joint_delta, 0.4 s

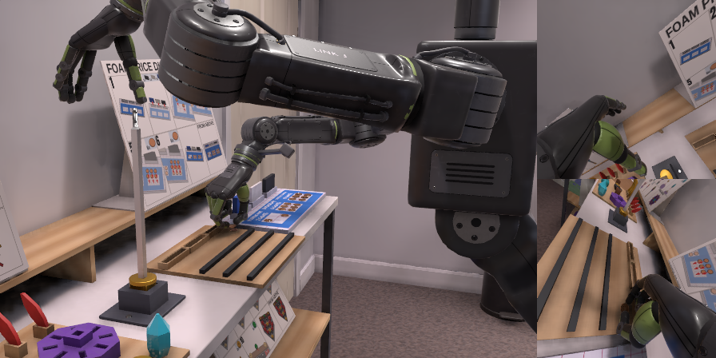R joints 57 44 -66 100 77 -58 -17, 483 -118 21, 0 -1 -100, 43 90 -1, 5, tips 18 32 107, 18 61 108, 6 43 66, -10 41 58, -22 40 53. L joints 102 40 -71 91 71 -92 48, 563 190 324, 0 0 -100, -100 0 0, 96, tips 15 12 123, 21 -106 124, 4 -106 125, -13 -107 122, -28 -104 102. Torso joints 355. Base. Camera 45 958 395, 30 -93 -22, -95 -31 1

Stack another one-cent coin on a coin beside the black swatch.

R503500502500503496500497t500502499i500497499m500501502r500501501l500500501 B500500500
